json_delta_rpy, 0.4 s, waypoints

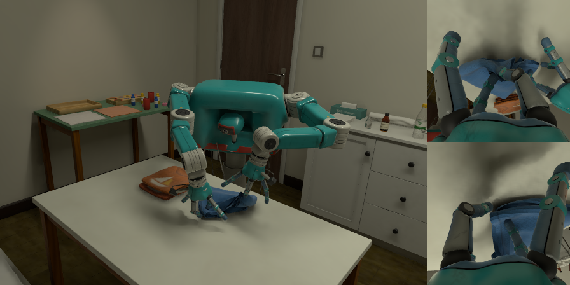R 557 -31 32, -23 11 -97, -87 42 26, 30, tips 0 -22 123, 92 0 113, 0 22 123, -95 0 110. L 509 109 95, -1 -24 -97, 100 1 -1, 0, tips 0 4 123, 76 0 121, 0 -8 121, -85 0 118. Base. Camera 1583 206 655, -93 -19 -33, -21 98 3

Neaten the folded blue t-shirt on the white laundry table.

{"right": {"position": {"x": -5.2, "y": 2.3, "z": 0.9}, "rotation": {"roll": 0.2, "pitch": 0.7, "yaw": -0.4}, "grip": 0.13, "thumb": {"thumb_x": 0.0, "thumb_y": 8.1, "thumb_z": 0.0}, "index": {"index_x": 4.3, "index_y": 0.0, "index_z": -3.7}, "middle": {"middle_x": 0.0, "middle_y": -7.4, "middle_z": 0.0}, "ring": {"ring_x": -1.8, "ring_y": 0.0, "ring_z": -1.8}}, "left": {"position": {"x": 0.0, "y": -0.1, "z": 0.0}, "thumb": {"thumb_x": 0.0, "thumb_y": -22.6, "thumb_z": -17.0}, "index": {"index_x": -0.3, "index_y": 0.0, "index_z": 0.1}, "middle": {"middle_x": 0.0, "middle_y": 27.0, "middle_z": -21.4}, "ring": {"ring_x": -0.7, "ring_y": 0.0, "ring_z": -0.4}}}
